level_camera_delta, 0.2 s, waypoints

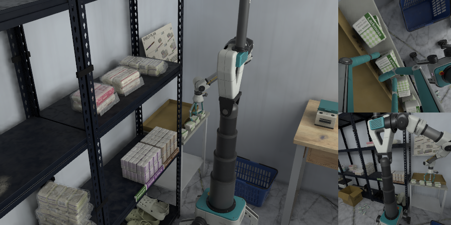R 210 1391 2401, 0 100 0, 14 0 -99, 82, tips 0 -53 200, -31 -18 157, -46 27 199. Base. Camera 2117, 0 49 87, 100 0 0

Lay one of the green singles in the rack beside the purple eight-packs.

R500507499500500500499t500500500i500500500m500500500 B500500500
